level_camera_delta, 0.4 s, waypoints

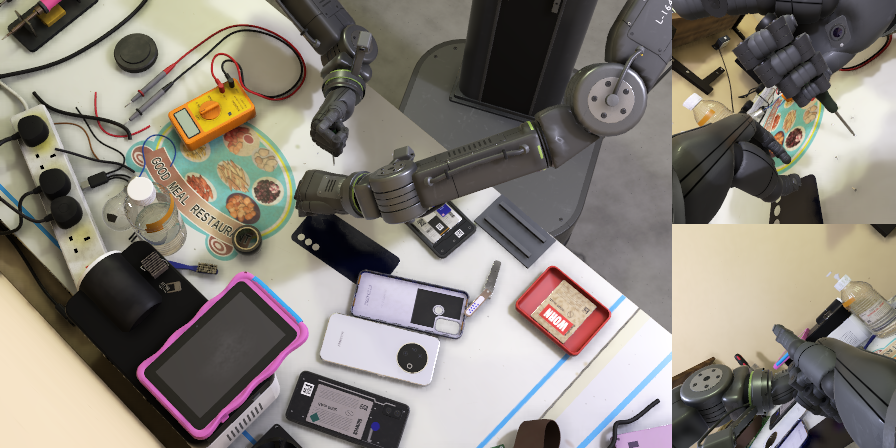R -13 1245 634, 50 -8 -86, -86 -15 -49, 0, tips 59 78 67, 19 36 49, 5 34 43, -10 33 39, -23 30 41. L -71 1342 605, -20 98 7, 92 21 -33, 6, tips 13 -26 104, 13 -53 105, 6 -37 63, -8 -34 55, -18 -33 50. Base. Camera 1380, -3 92 39, 100 3 0

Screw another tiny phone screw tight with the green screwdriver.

R499499500500500500500t495503500i500501498m500502501r500502500l500501499 L500500500500500500499t500500500i500501499r500500500l500500500 B500500500
